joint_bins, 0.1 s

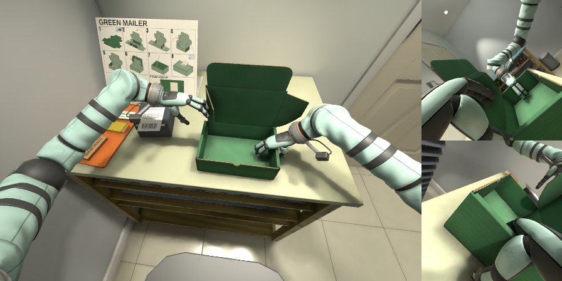R joints 50 49 -41 96 111 -81 -22, 487 -136 835, 1 0 -100, 5 100 0, 46, tips 13 10 104, 18 68 105, 3 69 105. L joints 49 45 -24 90 135 -78 -36, 521 106 956, 3 -53 -85, -5 85 -53, 59, tips 13 -3 104, 18 -77 106, 3 -73 105. Torso joints 213. Base. Head 7 43. Camera 155 11 1328, 61 9 -79, 12 -99 -2

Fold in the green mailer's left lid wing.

128 128 128 128 128 128 128 157 128 128 128 128 128 128 128 128 128 128 129 129 127 129 127 128 191 128 128 128 128 129 129 128 128 128 128 128 128 128 128 128
